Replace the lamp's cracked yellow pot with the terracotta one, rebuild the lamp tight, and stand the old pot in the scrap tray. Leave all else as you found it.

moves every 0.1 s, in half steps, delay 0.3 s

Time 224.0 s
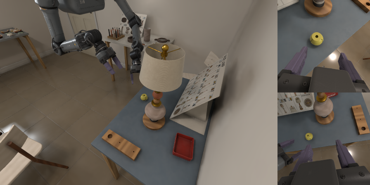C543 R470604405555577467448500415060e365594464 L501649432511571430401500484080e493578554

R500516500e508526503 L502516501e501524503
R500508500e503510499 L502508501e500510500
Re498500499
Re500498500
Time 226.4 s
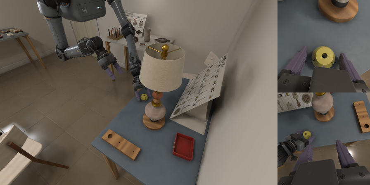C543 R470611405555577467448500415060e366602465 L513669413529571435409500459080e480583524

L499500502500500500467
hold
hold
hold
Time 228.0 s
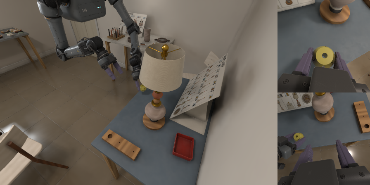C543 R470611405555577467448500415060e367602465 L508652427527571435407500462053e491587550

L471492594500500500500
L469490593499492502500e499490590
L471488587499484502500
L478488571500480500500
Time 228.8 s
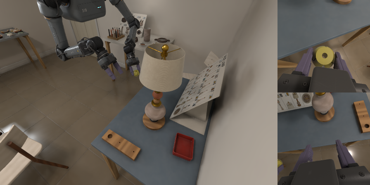C543 R470611405555577467448500415060e366602465 L496647465532571437411500454053e490586586

hold
hold
B502496500
B505490500
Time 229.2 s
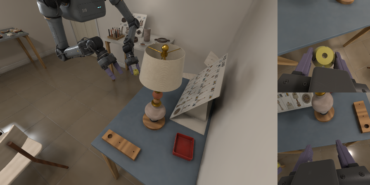C543 R470611405555577467448500415060e366602465 L496647465533571438412500453053e490586586

B508483501
B510477501
B513472501
B516467501
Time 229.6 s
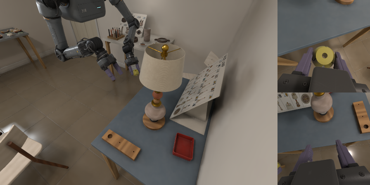C543 R470611401555577467448500415060e366602460 L496647461533571438412500453053e489586582

B518461502
B520456502
B522452502
B525448502
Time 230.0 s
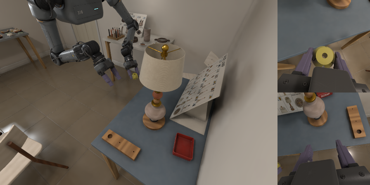C543 R468611386555577467448500414060e364602444 L494647446533571438412500453053e487586567

B526444502
B527442502
B528439503
B529437503
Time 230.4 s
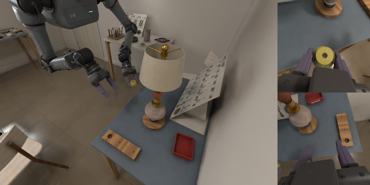C543 R466611361555577467449500414060e361602419 L492647421533571438412500452053e484586542

B530437503
B530436502
B530436502
B530436503
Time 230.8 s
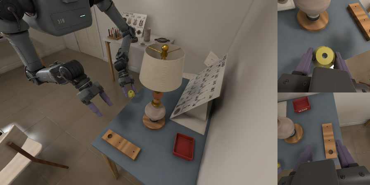C543 R463611331555577468450500414060e359602388 L488647391534571438412500452053e480586512

B529438503
B528439503
B527441502
B526444502
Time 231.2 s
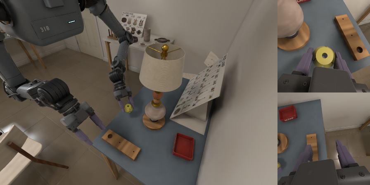C543 R461611300556577468450500413060e356602357 L486647361534571438413500451053e476586482

B524448502
B522453502
B520457502
B519461502
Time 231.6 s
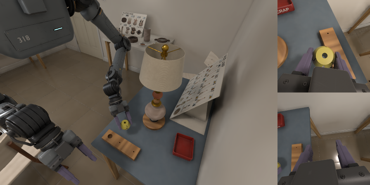C543 R459611273556577469451500413060e354602329 L483647334535571439413500450053e473586455

B516466501
B513472501
B510477501
B508483501
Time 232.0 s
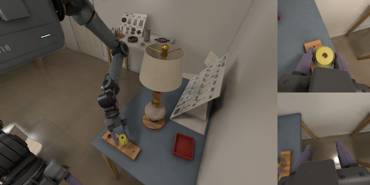C543 R458611254556577469451500413060e352602310 L482647315535571439413500450053e471586436

B505490500
B502496500
hold
hold
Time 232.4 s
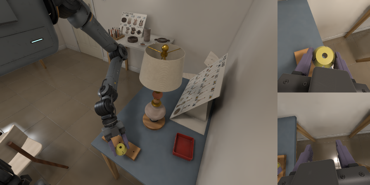C543 R458611245556577469452500412060e352602301 L481647306535571439414500450053e470586428

hold
hold
L528504511498476499500
L560506523499450497500
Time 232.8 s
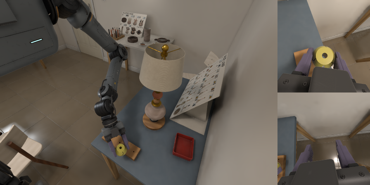C543 R458611246556577469452500412060e352602301 L481647307535571439414500450053e470586428

L583506530499434497500
L597502531499426497500e497516441
L604500529498432495500e508508435
L606496526500444496500e511504442
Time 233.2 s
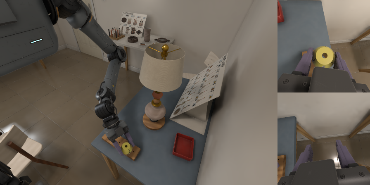C543 R457611246556577469452500412060e352602301 L493648311553570452433500425053e467589424

L604498525500458496500
L601500522500468496500
L599504521499478497500
L597506520501486498500
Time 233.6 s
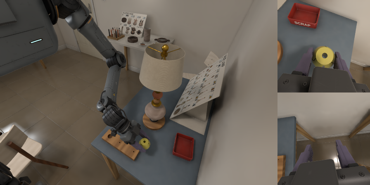C543 R458611246556577469452500412060e352602300 L518648317571568480473500404053e469591412

L595508521501492498500
L593510521499496497500
L575510516
L553506512
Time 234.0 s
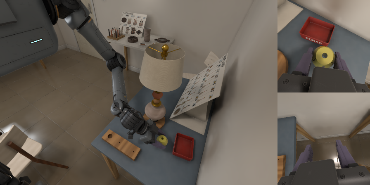C543 R458611246556577469452500412060e352602301 L537650321573567488483501401053e469591408

L528502506500500500500
hold
hold
hold
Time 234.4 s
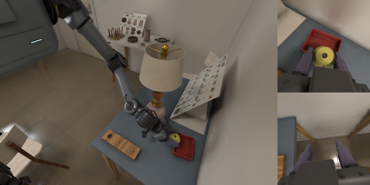C543 R458611246556577469452500412060e352602301 L550652324574566488484501401053e470590407

L523502496e511492487
L546504492501500498500e517490472
L556506487e516490463
L551512490
L539524494500498500500
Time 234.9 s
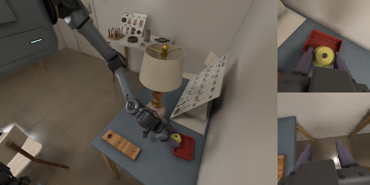C543 R457611246556577469452500412060e352602301 L553652324574566488484501401053e472589404

L525538497
L510546497
L500548500
L500540500
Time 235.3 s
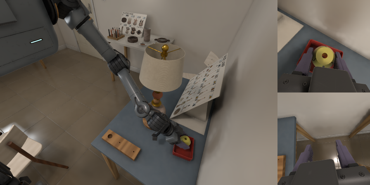C543 R458611246556577469452500412060e352602300 L563656322575566489485501401053e473587395

L500528500
L500514500
hold
hold
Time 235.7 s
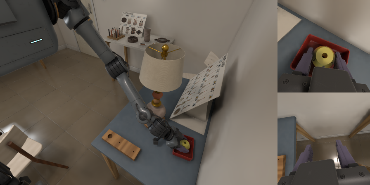C543 R458611246556577469452500412060e352602300 L564666322575566489485501401053e472587388

hold
hold
hold
L499500502
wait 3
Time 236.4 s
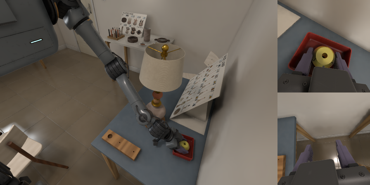C543 R458611246556577469452500412060e352602301 L564667322575566489485501401053e472587387

L500500500500500500513
hold
hold
hold
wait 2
